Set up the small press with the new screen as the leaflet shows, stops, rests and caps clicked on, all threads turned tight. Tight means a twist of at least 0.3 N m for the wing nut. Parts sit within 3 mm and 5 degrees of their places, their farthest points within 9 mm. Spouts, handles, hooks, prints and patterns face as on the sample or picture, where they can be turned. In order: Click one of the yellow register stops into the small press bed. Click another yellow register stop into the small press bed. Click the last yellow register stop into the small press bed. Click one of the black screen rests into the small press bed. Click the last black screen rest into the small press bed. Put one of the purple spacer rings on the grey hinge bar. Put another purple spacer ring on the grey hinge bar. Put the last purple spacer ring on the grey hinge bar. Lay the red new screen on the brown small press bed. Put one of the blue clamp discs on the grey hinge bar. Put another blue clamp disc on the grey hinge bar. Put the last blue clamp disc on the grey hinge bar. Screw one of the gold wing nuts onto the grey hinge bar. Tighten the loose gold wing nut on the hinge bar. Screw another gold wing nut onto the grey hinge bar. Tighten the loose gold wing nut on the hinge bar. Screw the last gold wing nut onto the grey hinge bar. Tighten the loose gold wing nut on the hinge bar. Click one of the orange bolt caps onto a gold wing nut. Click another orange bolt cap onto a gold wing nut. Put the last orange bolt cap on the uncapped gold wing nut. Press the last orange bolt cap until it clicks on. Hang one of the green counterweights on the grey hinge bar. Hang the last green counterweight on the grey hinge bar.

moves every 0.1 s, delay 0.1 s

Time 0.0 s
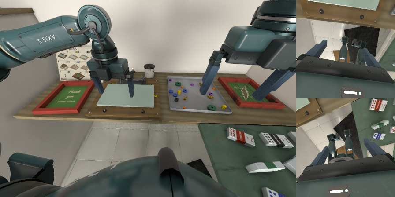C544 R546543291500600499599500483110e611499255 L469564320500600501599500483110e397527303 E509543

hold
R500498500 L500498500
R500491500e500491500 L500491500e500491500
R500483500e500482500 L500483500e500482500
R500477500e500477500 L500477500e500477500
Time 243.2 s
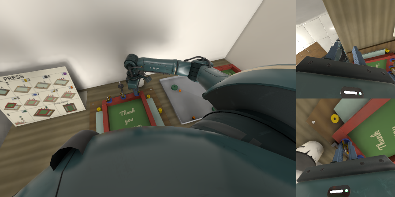C553 R479624349500600500465500406016e553569332 L385586247500600500525500597045e374538173 E469553

R500501499500556500500
R500501499500556500500
R500501500501556500500
R500501500501556500500
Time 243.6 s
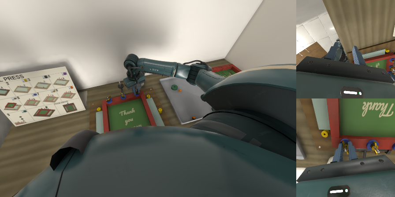C553 R479624349500600500407500463016e552573331 L385586247500600500525500597045e374538173 E469553

R500501500501556500500
R500501500501556501500
R500501500501556501500
R500501500500556500500
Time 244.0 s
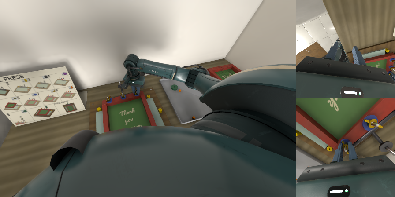C553 R479624349500600500410500543016e551577329 L385586247500600500525500597045e374538173 E469553

R500501500500556501500
R500501500500556501500
R501501500500553500500
R501501500500549500500
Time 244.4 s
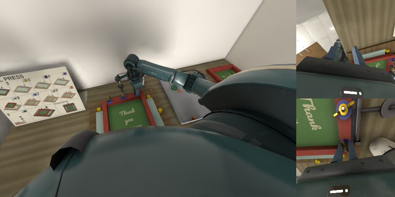C553 R479624349500600500471500596016e550582326 L385586247500600500525500597045e374538173 E469553

R501501500501536500500
R501501500501518500500
hold
hold
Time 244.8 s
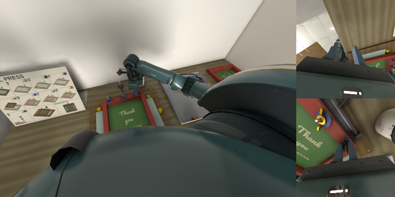C553 R479624349500600500513500599016e549584324 L385586247500600500525500597045e374538173 E469553

R501501500500499500534
hold
hold
hold
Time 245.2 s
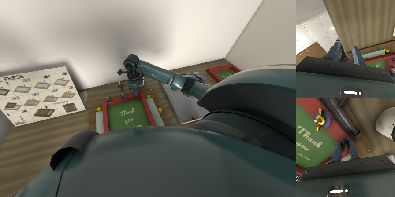C553 R479624349500600500513500599028e549584324 L385586247500600500525500597045e374538173 E469553

hold
hold
R500500500500497500500
R500500500500484500500
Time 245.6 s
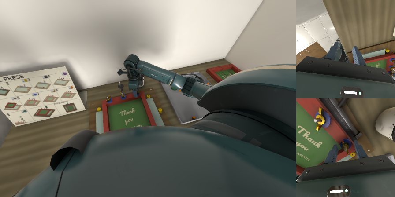C553 R479624349500600500512500599050e549584324 L385586247500600500525500597045e374538173 E469553

R499499500500469500500
R499499500500456500500
R500500500500448500500
R500500500500445500500
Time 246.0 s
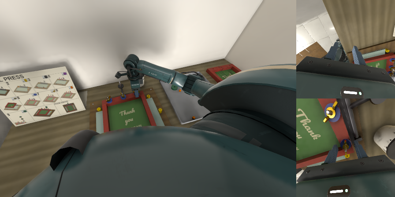C553 R479624349500600500472500596050e550581326 L385586247500600500525500597045e374538173 E469553

R499500500499444500500
R500500500499444499500
R500500500500444499500
R500499500500444500500
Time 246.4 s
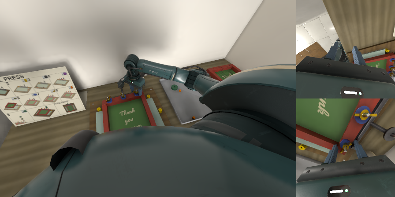C553 R479624349500600500406500535050e552575330 L385586247500600500525500597045e374538173 E469553

R500499500500444500500
R500500500499445500500
R500500500499445500500
R500500500500444500500
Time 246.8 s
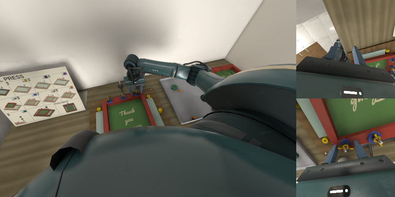C553 R479624349500600500407500464050e553572331 L385586247500600500525500597045e374538173 E469553

R500500499500444499500
R500500500500444499500
R500500500500444500500
R501500500499444500500
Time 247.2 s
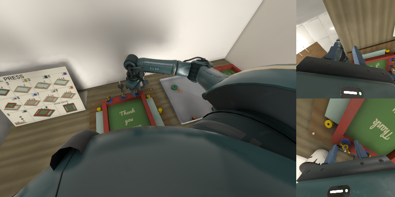C553 R479624349500600500474500404050e553567333 L385586247500600500525500597045e374538173 E469553

R500500500499445500500
R500499501500445500500
R500500500500444499500
R500500500500444499500
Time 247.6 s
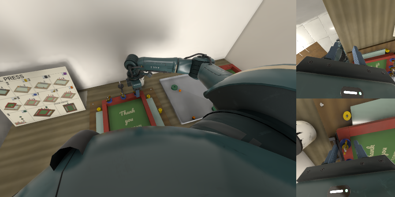C553 R479624349500600500544500410050e554565334 L385586247500600500525500597045e374538173 E469553

R500500500500444500500
R500500500500444500500
R500500501500444499500
R500500501499444499500
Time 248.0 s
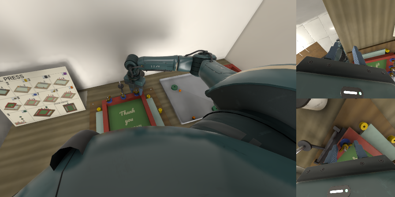C553 R480624349500600500598500482050e553561336 L385586247500600500525500597045e374538173 E469553

R500500500499444499500
R500500500500445500500
R500500500500445500500
R500499500500449499500
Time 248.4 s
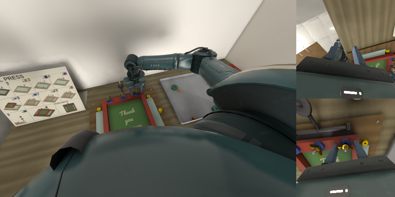C553 R480624349500600500580500560050e553558336 L385586247500600500525500597045e374538173 E469553

R500500500500456499500
R499500500500473500500
hold
hold
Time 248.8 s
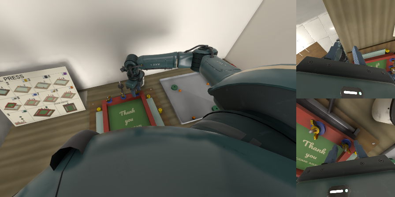C553 R479624349500600500541500591050e553557337 L385586247500600500525500597045e374538173 E469553

hold
R500500500500500500460
R500500500500500500460
R500500500500500500460
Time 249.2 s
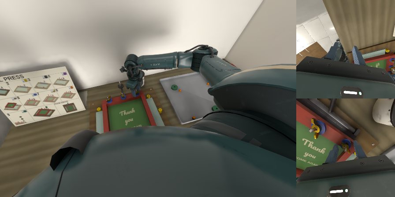C553 R479624349500600500539500592042e553557337 L385586247500600500525500597045e374538173 E469553

R500500500500500500462
hold
hold
hold
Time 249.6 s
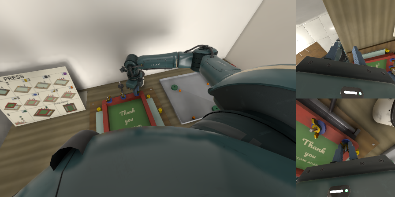C553 R479624349500600500539500592016e553557337 L385586247500600500525500597045e374538173 E469553

hold
R500500500500509500500
R500500500500524500500
R501500500500538500500
R501500500500548500500
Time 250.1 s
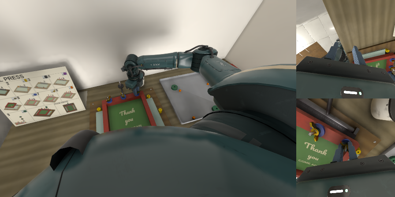C553 R479624349500600500560500580016e553558336 L385586247500600500525500597045e374538173 E469553

R501500500500553501500
R501500500500555501500
R501500500500555500500
R501500500500555500500
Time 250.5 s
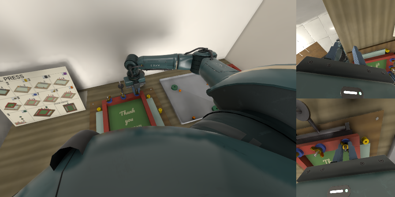C553 R479624349500600500599500515016e553561336 L385586247500600500525500597045e374538173 E469553

R501500500501555500500
R501500500501555501500
R500500499501555501500
R500500499500555501500
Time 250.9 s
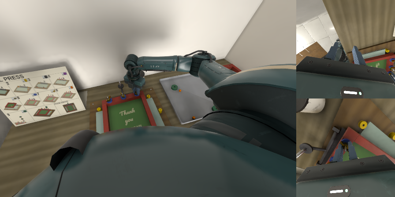C553 R479624349500600500579500438016e553563335 L385586247500600500525500597045e374538173 E469553

R500500499500555501500
R500500499500555501500
R500500499501555501500
R500500499501555500500
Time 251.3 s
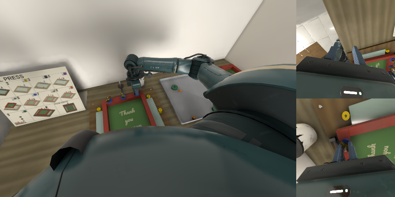C553 R479624349500600500509500400016e553566334 L385586247500600500525500597045e374538173 E469553

R500500499500555500500
R500500499501555500500e499512495
R500500500501555500500
R500500500501555501500
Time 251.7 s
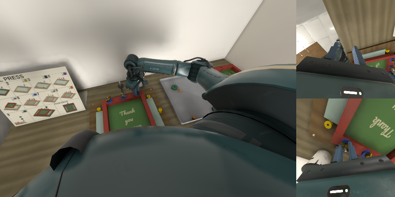C553 R479624349500600500441500419016e553569332 L385586247500600500525500597045e374538173 E469553

R500500500501553501500
R500501500500549500500
R500501500500537500500
R500501500500519500500
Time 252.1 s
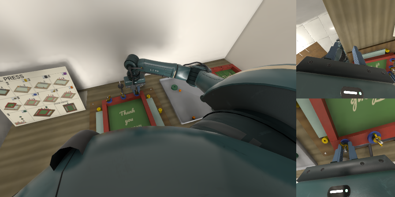C553 R479624349500600500401500487017e552574330 L385586247500600500525500597045e374538173 E469553

hold
hold
R500501500500503499519
hold
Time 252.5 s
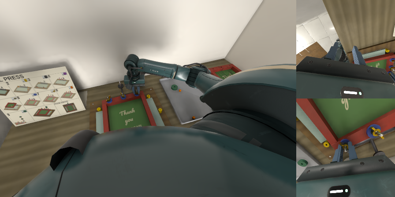C553 R479624349500600500400500495017e552574330 L385586247500600500525500597045e374538173 E469553

hold
hold
R500498500
R500490500
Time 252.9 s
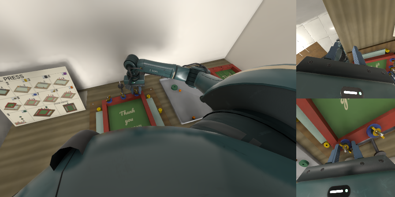C553 R479624349500600500400500497036e552574330 L385586247500600500525500597045e374538173 E469553

R500479500
R503464498
R510456496500499501500e510477509
R526462490500497501500e528476506
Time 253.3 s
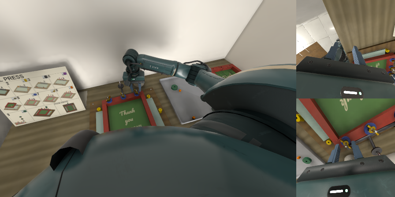C553 R480613348500600500400500497036e554568333 L385586247500600500525500597045e374538173 E469553

R543476483500496500500e544483498
R553494479500496499500
R556508479500497499500
R556516479499496500500
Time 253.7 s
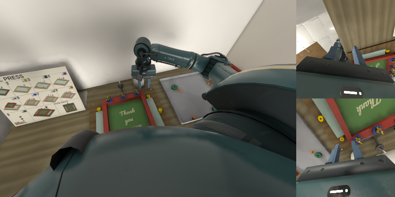C553 R499605341500600501400500492036e575563329 L385586247500600500525500597045e374538173 E469553

R555518479499496500500
R555519479499495499500
R555519479500495499500
R554519479500496500500
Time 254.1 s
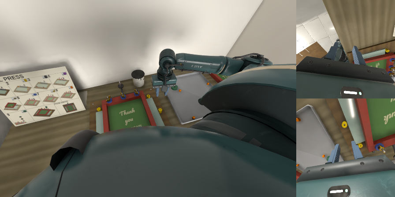C553 R519612333500600500401500487036e593557319 L385586247500600500525500597045e374538173 E469553

R554518479500496500500
R555518479500496499500
R555518479500496499500
R552518480500496500500
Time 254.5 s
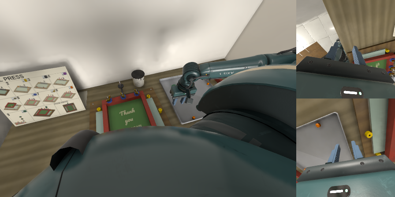C553 R546621322500600501402500480036e612532300 L385586247500600500525500597045e374538173 E469553

R548518482500496500500
R539519486
R529518490499499500500
R518516494499499500500
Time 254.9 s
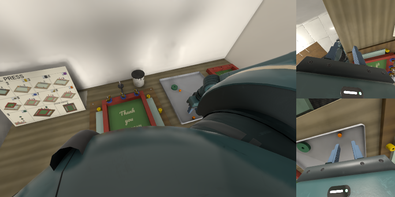C553 R563628316500600501403500476036e613521294 L385586247500600500525500597045e374538173 E469553

R509513496
R502507498
hold
hold
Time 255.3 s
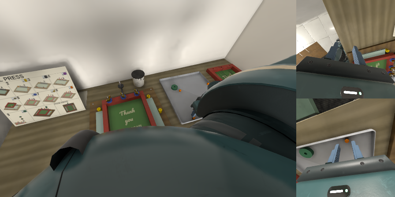C553 R568633313500600500403500475036e613521294 L385586247500600500525500597045e374538173 E469553

hold
hold
R497504499500500500492
R495509499
R497513499
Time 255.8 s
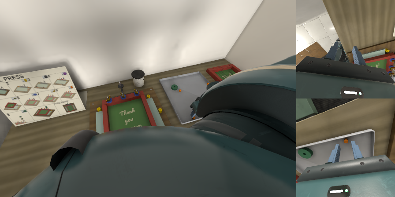C553 R567634313500600500403500475030e613522295 L385586247500600500525500597045e374538173 E469553

R499515499
R500514499
R500510500
R499505500
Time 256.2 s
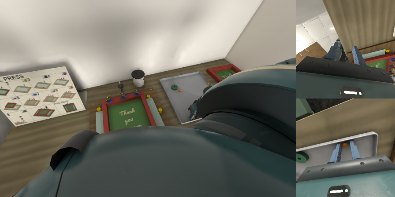C553 R566641313500600500403500475028e612528298 L385586247500600500525500597045e374538173 E469553

R500502500
hold
hold
R500500500500500500472
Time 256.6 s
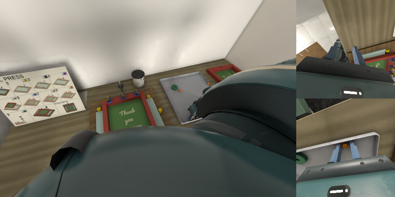C553 R566641313500600500403500475028e612528298 L385586247500600500525500597045e374538173 E469553

hold
hold
hold
hold
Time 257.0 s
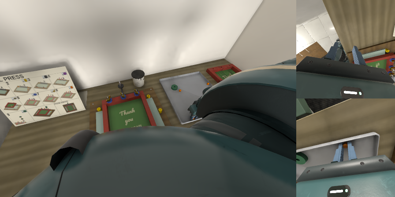C553 R566641313500600500403500475014e612528298 L385586247500600500525500597045e374538173 E469553

hold
R500498500
R500490500
R498479501500498500500
R492465502500490500500
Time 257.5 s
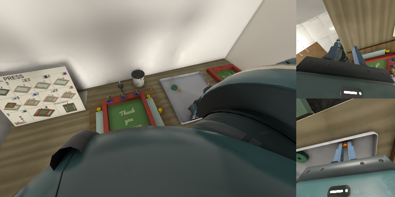C553 R566638313500600500403500475014e612527297 L385586247500600500525500597045e374538173 E469553

R483457502500480500500
R466461505500471500500
R451471507500465499500
R442481509500461499500
